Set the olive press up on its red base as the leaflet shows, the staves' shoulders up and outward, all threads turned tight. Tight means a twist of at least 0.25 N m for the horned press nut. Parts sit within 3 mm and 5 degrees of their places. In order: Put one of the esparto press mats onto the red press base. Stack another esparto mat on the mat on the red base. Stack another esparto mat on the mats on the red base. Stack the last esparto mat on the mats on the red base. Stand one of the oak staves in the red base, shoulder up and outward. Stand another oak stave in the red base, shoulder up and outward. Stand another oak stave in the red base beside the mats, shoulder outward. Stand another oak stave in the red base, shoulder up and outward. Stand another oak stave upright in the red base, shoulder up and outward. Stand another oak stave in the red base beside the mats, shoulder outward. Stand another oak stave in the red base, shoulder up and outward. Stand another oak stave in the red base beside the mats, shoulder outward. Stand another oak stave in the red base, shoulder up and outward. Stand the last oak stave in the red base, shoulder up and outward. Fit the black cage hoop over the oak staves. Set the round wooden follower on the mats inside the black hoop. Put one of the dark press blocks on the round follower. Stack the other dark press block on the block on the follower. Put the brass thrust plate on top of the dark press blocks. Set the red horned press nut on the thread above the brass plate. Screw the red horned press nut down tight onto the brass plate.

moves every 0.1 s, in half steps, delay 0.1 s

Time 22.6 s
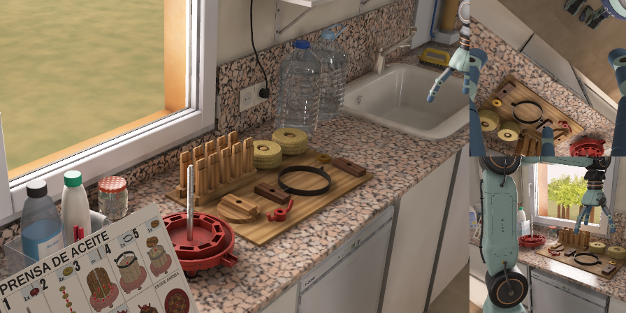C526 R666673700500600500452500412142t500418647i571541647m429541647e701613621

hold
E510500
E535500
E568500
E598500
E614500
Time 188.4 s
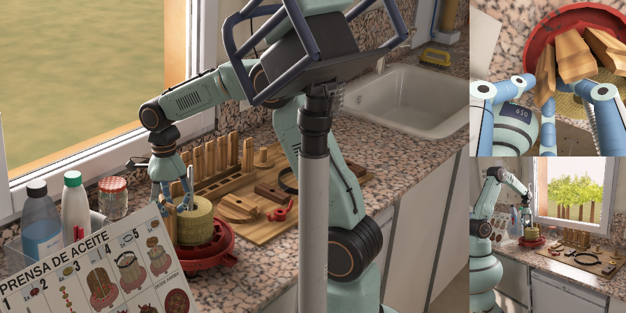C526 R470719616511599495563497578026t500476646i517510646m484510646e528618578

R496452505
R479444522501508498500i503502500m497502500
R461448543503518500500i502501500m498501500
R456466559506526499500
R463486567507532500500
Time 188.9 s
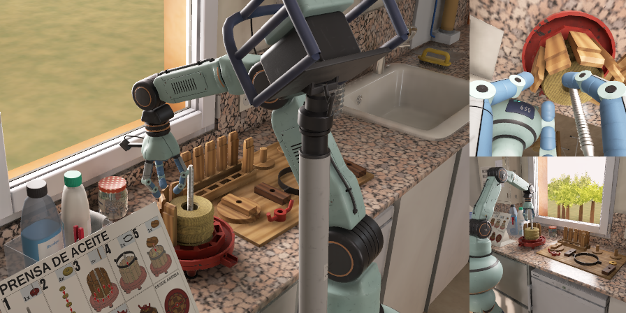C526 R464707623511599495569496572039t500472647i524514646m476514646e527619579

R474498565507536500500
R486500559509538502500
R494504555508538503500
R499506552508538503500
R502506551508538503500
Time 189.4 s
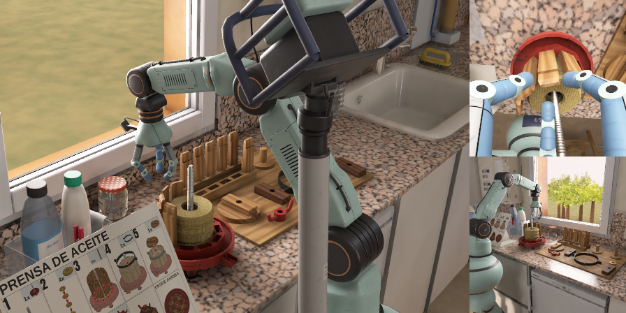C526 R459707639509600498589493544040t500472647i524514647m476514646e520626587

R506508549506538505500
R507508548506538505500
R509508549506538505500
R509506549506536505500
R512508551505538506500
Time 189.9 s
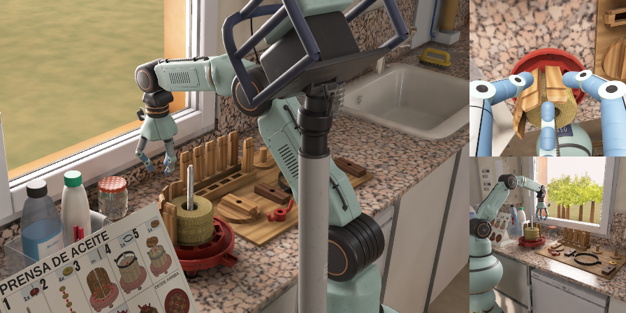C526 R460709653505600501599495509040t500472647i524514647m476514646e520630594

R515508551504538505500
R516508552504538505500
R517508555505536506500
R519508559505536506500
R521508563502536507500
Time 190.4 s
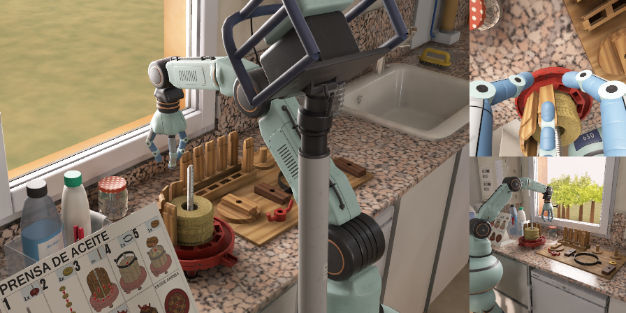C526 R464711667500600504597500474040t500472647i524514647m476514646e521633600

R521510565502536507500
R522510574501536508500
R525510583503536510500
R527514595501534508500
R525518598501530508500
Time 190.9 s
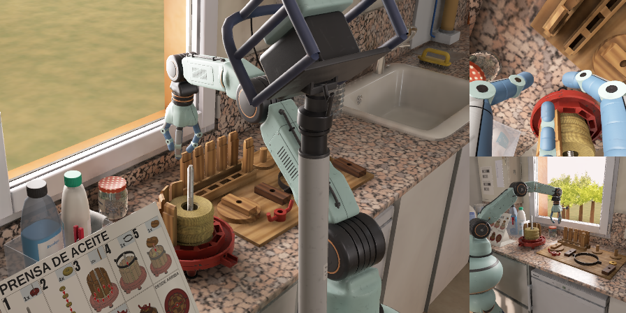C526 R470713687495600506582508443040t500472647i524514647m476514646e523642611

R518528583501522506500
R510530557500512503500
R504522528500506503500
R501508508502502501500
R500498500
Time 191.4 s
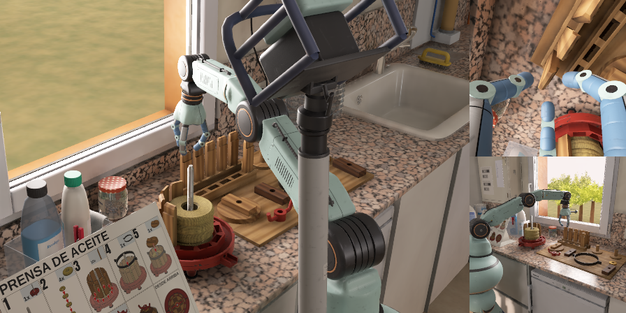C526 R474719704491599506572511432040t500472647i524514647m476514646e523660625

hold
hold
R498520499500498500500
R498538499
R498540499
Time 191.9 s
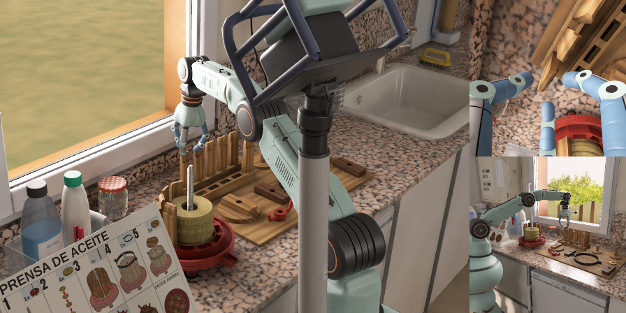C526 R473722703492599507573511433040t500472647i524514647m476514646e523660624

R500532500
R500518500
hold
hold
Rt500506500i496497500m504497500
hold
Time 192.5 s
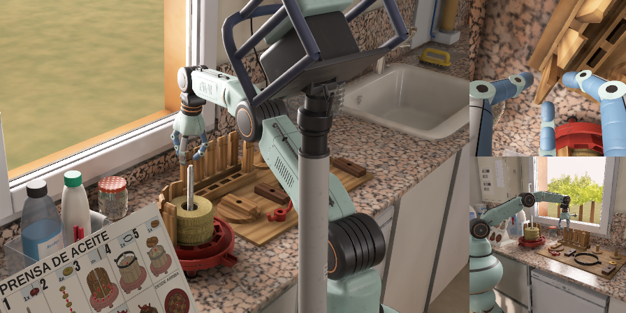C526 R473727703492599507573511433040t500472647i524514647m476514646e523660624

Rt500506500
Rt500506500i496498500m504498500
Rt500506500i496498500m504498500
Rt500506500i496498500m504498500
Rt500506500i496498500m504498500
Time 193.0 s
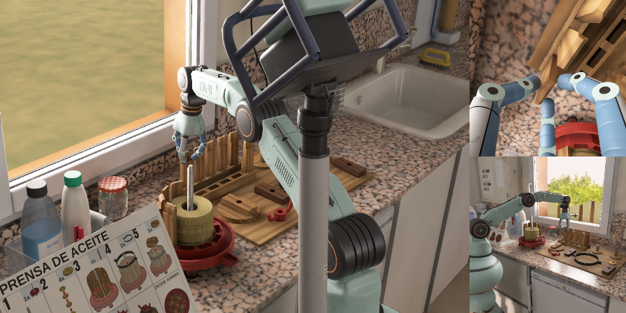C526 R473727703492599507573511433024t500483647i518510647m482510647e523660624

Rt500506500i496498500m504498500
Rt500506497i492496497m507496497
Rt500517489i478487486m522487486
Rt500527481i466480473m533480473
Rt500529479i463479468m537479469
hold
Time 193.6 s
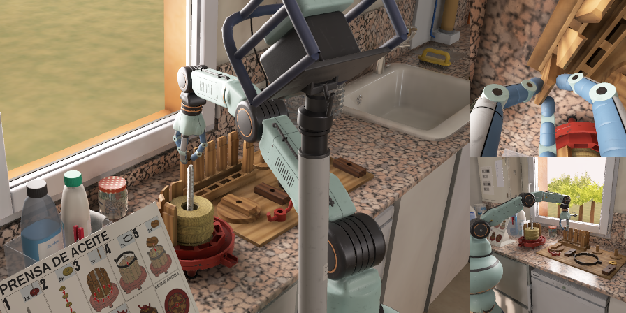C526 R474727703492599507573510433019t500487646i518510647m483510647e523660624

Rt500529480i462479468m536479469
Rt500528480i472479474m512480486
Rt500524485i477481481m506482492
Rt500522486i480482483m503483494
R500490500t501527482i475479478m507479490
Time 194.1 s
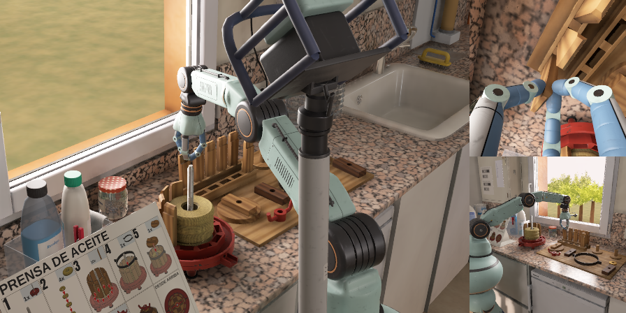C526 R474727703492599507573510433006t500489645i510508644m499509640e523660624

R500474500t501530478i473478474m510477486
R500458500t501530478i474480476
R500450500t501525484i480484483m504479492
R502454487500494500500t501522485i482485485m501480494
R505460464501484498500t501527481i480488485m505476490
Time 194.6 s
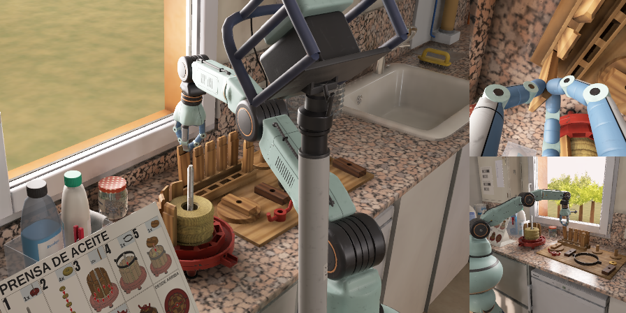C526 R474719703492599507573511433002t500490645i507499641m496509642e523660624

R506470448501474498500t501529478i482493487m513473482
R507482443501468498500t501530476i481493486m516472479
R507494450501464496500t501530476i482494487m516471479
R506496462501464496500t501529478
R505498469501464496500t501524483i488498493m509472484
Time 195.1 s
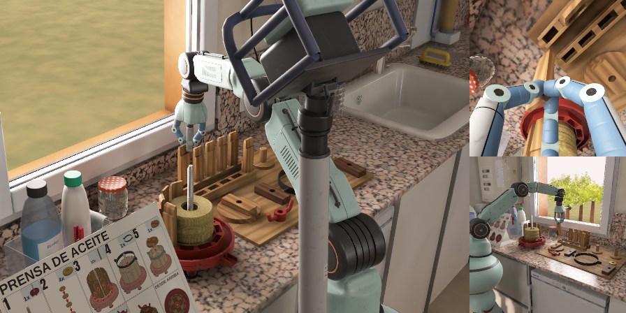C526 R475713690492600506589509455001t500491644i506498640m494509643e526643614

R504498471501462496500t501521486i492501497m506474488
R503498475500462497500t501523484
R502498477500464497500t501523484m508474487
R503498480501464496500t501523484i494499497m512475485
R501498481501464496500t501521485i487493489m517480484
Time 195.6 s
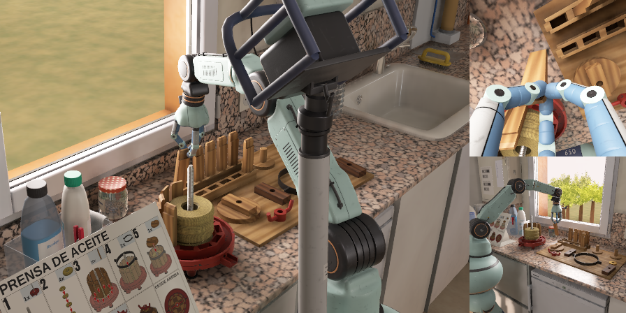C526 R476713683494600505599507489002t500493643i503502640m484504646e527637609

R503500482500464497500t500514492m531493481
R503498482500462497500t500513492i486485487m525503487
R502498484500462497500t500515491i484483485m527501484
R502498484500462497500t500493506i510497508m502514507
R502498484500462497500t500494506
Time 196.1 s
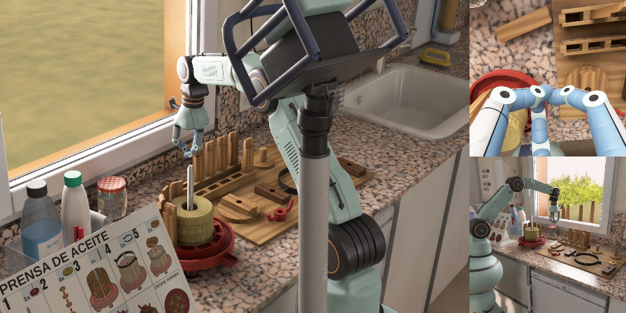C526 R477712678495600503597504524000t500499641i498509639m489492640e528634606

R502498484501464498500t500496505i509495506m504512505
R502498484501464498500t500501502i502495503m507507502
R503498490500476497500i498496500m507500499
Ri496496500m506498499
R500500500t500506497i495496496m507497496
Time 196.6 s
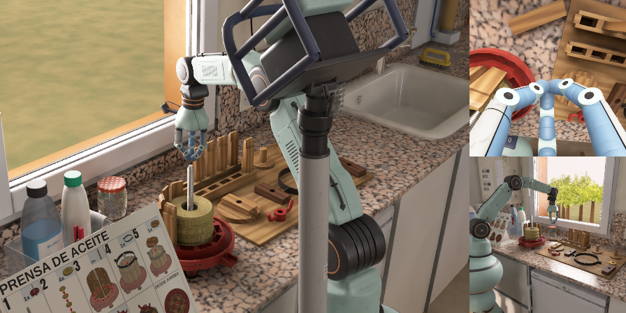C526 R478712675496600502587502549000t500494647i507505647m491504648e528631603

R497504500500498500500t500505497i496496496
R488516499500492500500t500495499i504501498m498502498
R480526500501484498500t500483500i518509501m484510500
R477526501504474498500t500473500i525513500m476515499
R482520501504466498500t500475500i523513501m478513500
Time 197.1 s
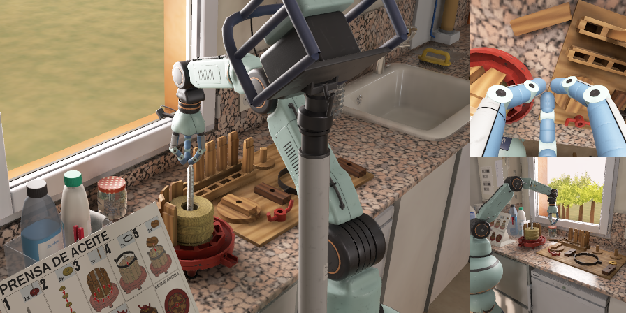C526 R475716675497600503582501557017t500485647i515509647m485508647e527633604

R486514499504462498500t500482500
R488512499502462497500
R490510500502462497500t500497500
R492510501504462498500
R494508501504462498500
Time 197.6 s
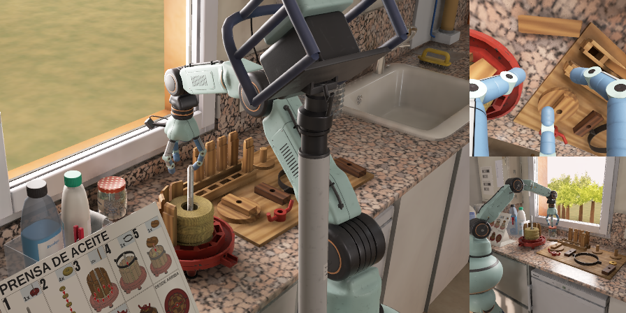C526 R471719675498600505557497582060t500462647i533519647m467519647e524635605

R496506499504464495500
R494506498504464495500
R493506500504462495500
R494506501504462495500
R494506501502462497500
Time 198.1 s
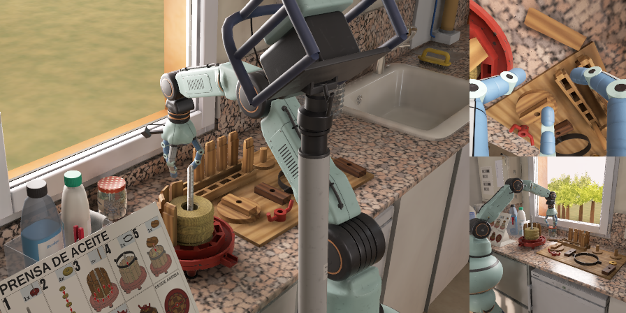C526 R470721675500600508525492597060t500462647i533519647m467519647e523636604

R496506499502462497500
R496506499504464495500
R496506499504462495500
R496506499504462495500
R497506500504462495500
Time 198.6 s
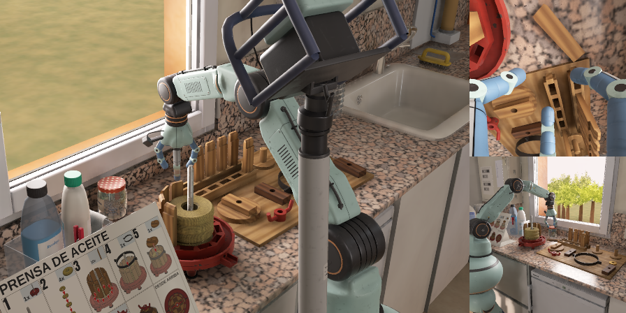C526 R469722675501599511493489599060t500462647i533519647m467519647e522636604

R497506500503464492500
R496504499503464492500
R496504499502462494500
R496506499502462494500
R496506499503464492500
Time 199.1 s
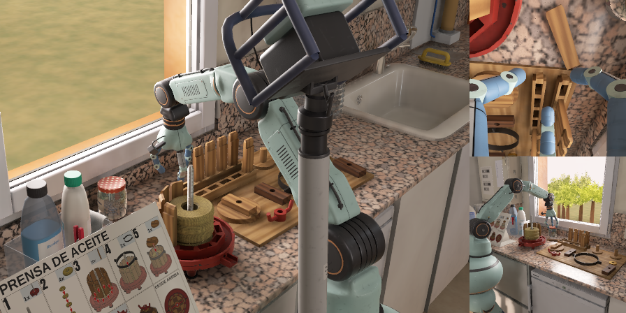C526 R468724675502599514455488588060t500462647i533519647m467519647e521636603

R496506499503464492500
R496506499503462492500
R497506500503462492500
R497506500503464492500
R496506499502464494500
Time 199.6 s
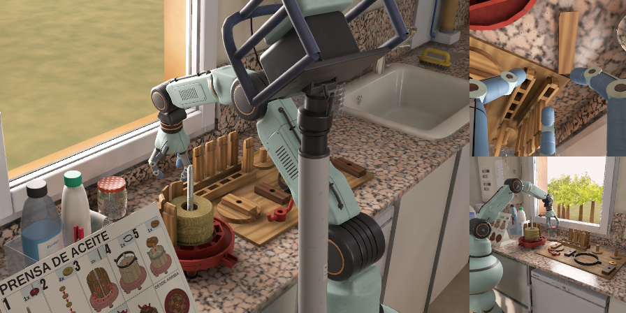C526 R467726675503598518426490567060t500462647i533519647m467519647e520636602

R496506499502462491500
R496504499502464491500
R496506499502464491500
R496506499502462491500
R496506499503464490500
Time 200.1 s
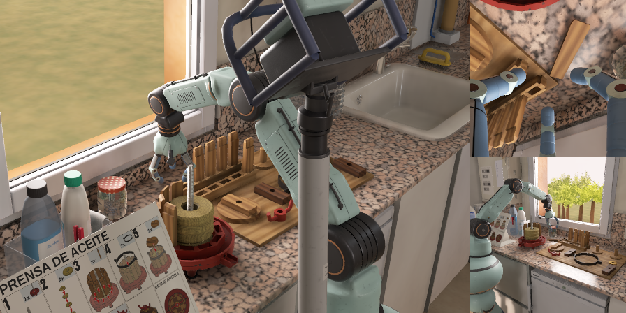C526 R465727675504598521407496537060t500462647i533519647m467519647e519636602

R496506499503464490500
R496508499503464490500
R496508499502464491500
R496508499502464491500
R496506499503464490500
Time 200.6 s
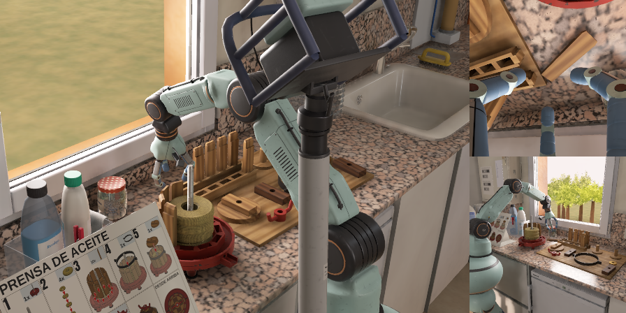C526 R464729675505597525400504504060t500462647i533519647m467519647e518637601

R496506499503462490500
R496508499501462488500
R496508499501464488500
R493508500502466487500
R493508500504464488500
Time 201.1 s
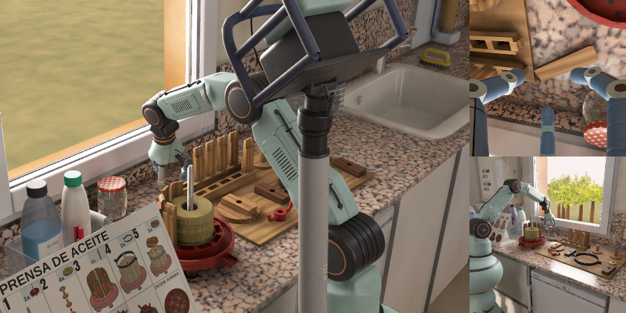C526 R463731675506596528406515470060t500462647i533519647m467519647e516637601

R494510498501464488500
R494508498501464488500
R493510500502464487500
R493510500502464487500
R493512500502466487500
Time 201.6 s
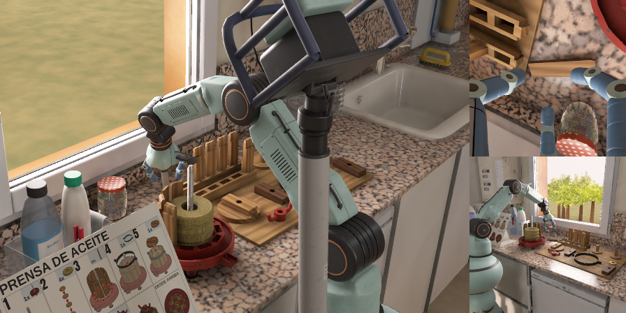C526 R461733674507594533423526441060t500462647i533519647m467519647e515638600

R491512498502464487500
R491514498502464487500
R491516498501466486500
R488518499501466486500
R487520500504466485500
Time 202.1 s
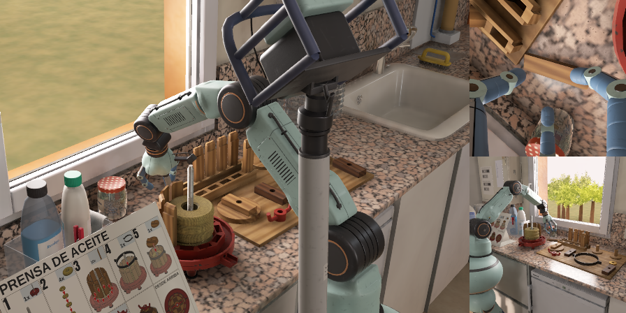C526 R459737674508593536451535420060t500462647i533519647m467519647e513640600

R486526499504466485500
R484534498502468487500
R486540499501476488500
R488540499500484493500
R496526499500492497500
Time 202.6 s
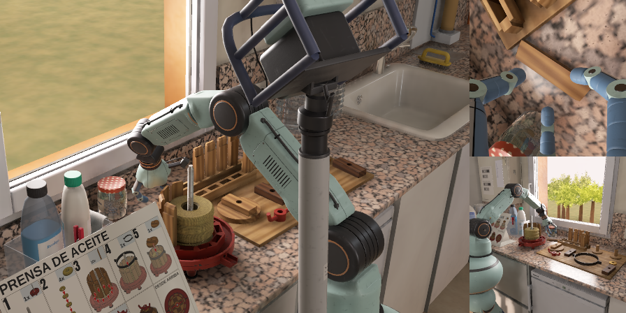C526 R455746674509591540479541411060t500462647i533519647m467519647e508645601

hold
R500500500502500501500
hold
hold
R501516498498498499500
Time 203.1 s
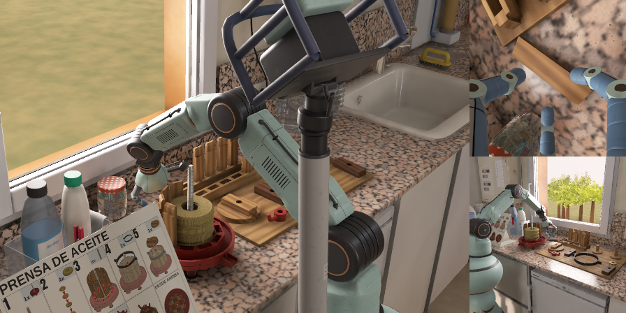C526 R455748674508591541481542411060t500462647i533519647m467519647e507646601

R504532498
R504538498501498498500
R501534498501498498500
R501530498
R500522500
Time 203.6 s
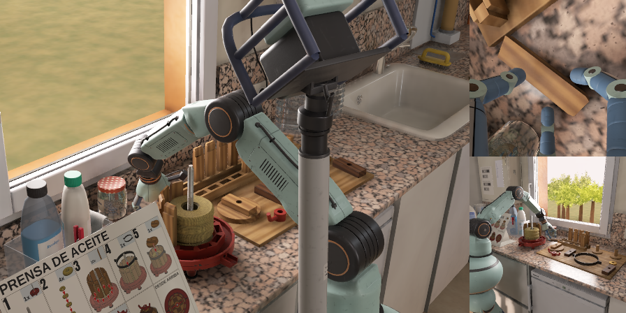C526 R455756673508591541483542411060t500462647i533519647m467519647e506649602

R500512500
hold
Rt500507499i494498500m505498500
Rt500513499i489495500m510495500
Rt500513500m510495500
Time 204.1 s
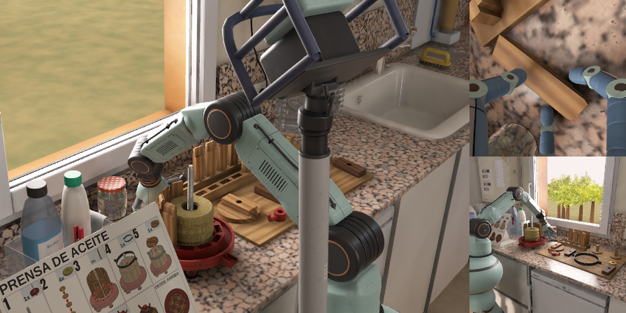C526 R455757673508591541483542411058t500464647i533518647m468517646e505651603

Rt500505500i490496500m509496500
Rt500504500i495498500m504499500
Rt500501499i497499499m502500499
Rt500503499i496499498m504499498
hold
Rm504499499
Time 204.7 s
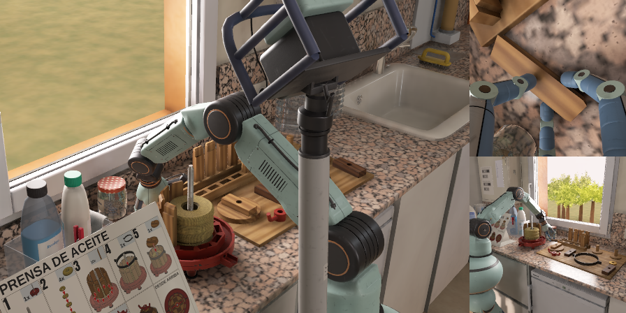C526 R455758673508591541483542411035t500477646i524512646m476513646e505651603

hold
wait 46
R500488503494500501500
R500476503490500503500
R500470503490502503500
R502470504489502502500
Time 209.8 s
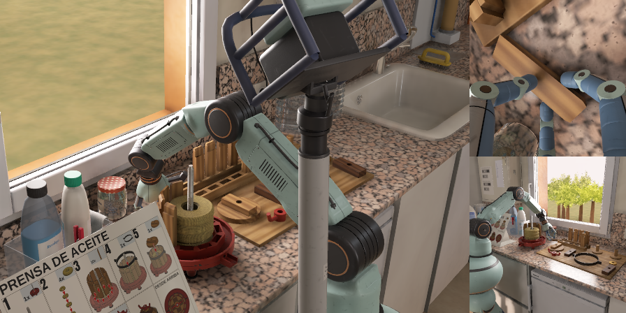C526 R455756674507592538483538409035t500478646i524512646m476512646e506650603

R502470504488502503500
R501468506488504503500
R502468507488506503500
R502470507488506503500
R501470508488508503500
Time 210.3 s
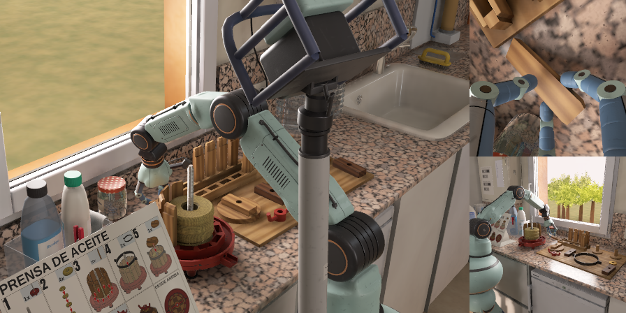C526 R456748675506596528479529407035t500478646i524512646m476512646e509648605

R503472510486510502500
R503472510486512502500
R503472510486512505500
R504472511486514505500
R506474515486516505500
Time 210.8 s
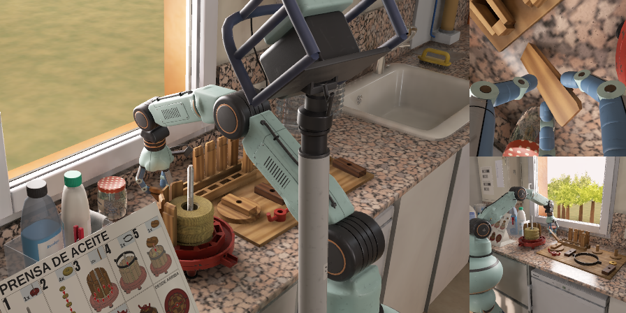C526 R456740677505599515469516406035t500478646i524512646m476512646e511650609

R506476515486518505500
R506478515485520506500
R505482514487520508500
R505486514487520508500
R505488514488520506500
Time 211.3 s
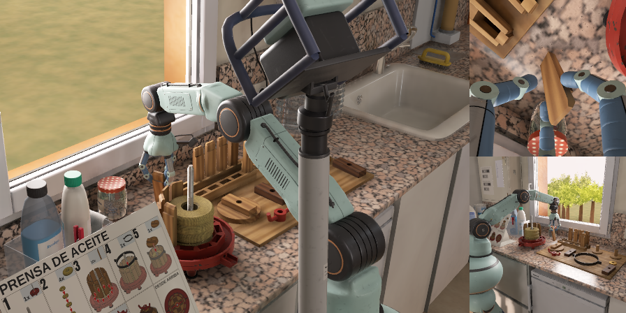C526 R458733680501600501453502412035t500478646i524512646m476512646e513656614

R506492512490522507500
R508494513490522507500
R506496512490522507500
R506498512491522508500
R506500509492520507500
